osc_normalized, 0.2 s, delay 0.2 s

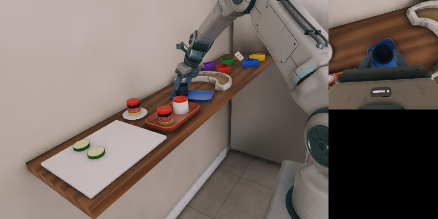R 639 -435 54, 48 -10 -87, -21 -98 -1, 59. Camera 115 419 414, 54 -73 -43, -83 -56 -10

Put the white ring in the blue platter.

[-0.002, 0.005, 0.074, 0.000, 0.000, 0.000, -0.29]
